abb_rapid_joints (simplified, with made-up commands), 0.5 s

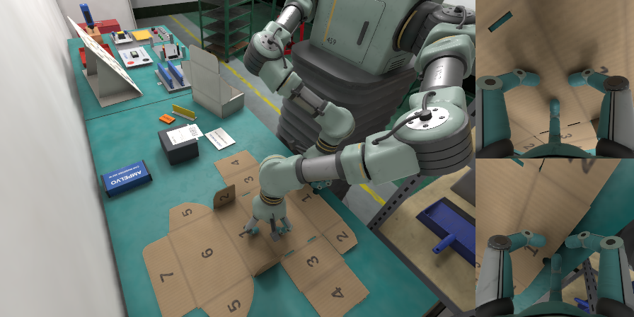R joints 78 -22 -120 93 -139 85 102, 309 173 19, 21 0 -98, -98 3 -21, 33, tips 0 -24 133, 20 15 133, -20 15 134. L joints 84 32 -123 85 -110 63 40, 512 219 3, 1 0 -100, 100 1 1, 49, tips 0 31 133, 29 -17 133, -28 -16 133. Torso joints 410. Base. Camera 782 460 655, -39 -57 -72, -84 54 3
T_ROB_R: MoveAbsJ [78.5,-21.8,-120.5,92.9,-138.9,85.1,101.7], v10, fine, tool0;
T_ROB_R: g_MoveTo 33.0;
T_ROB_R: Set_thumb [0.0,-23.5,133.1];
T_ROB_R: Set_index [19.8,15.2,133.5];
T_ROB_R: Set_middle [-19.9,15.0,133.7];
T_ROB_L: MoveAbsJ [84.0,31.9,-122.8,85.3,-110.0,62.6,39.6], v10, fine, tool0;
T_ROB_L: g_MoveTo 48.6;
T_ROB_L: Set_thumb [0.0,31.0,133.4];
T_ROB_L: Set_index [28.7,-16.9,132.9];
T_ROB_L: Set_middle [-28.3,-16.3,133.0];
Set_torso [410.4];
Set_base [0.0,0.0,0.0];

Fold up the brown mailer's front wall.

T_ROB_R: MoveAbsJ [84.2,-23.7,-120.2,96.9,-146.4,93.1,104.8], v100, fine, tool0;
T_ROB_R: g_MoveTo 28.8;
T_ROB_R: Set_thumb [0.0,-23.4,133.0];
T_ROB_R: Set_index [20.4,7.2,132.0];
T_ROB_R: Set_middle [-20.0,7.6,132.3];
T_ROB_L: MoveAbsJ [82.1,31.6,-122.9,83.6,-110.0,61.3,38.9], v20, fine, tool0;
T_ROB_L: g_MoveTo 54.9;
T_ROB_L: Set_thumb [0.0,33.1,134.3];
T_ROB_L: Set_index [33.8,-17.0,137.9];
T_ROB_L: Set_middle [-28.0,-21.3,136.0];
Set_base [0.1,0.0,0.0];
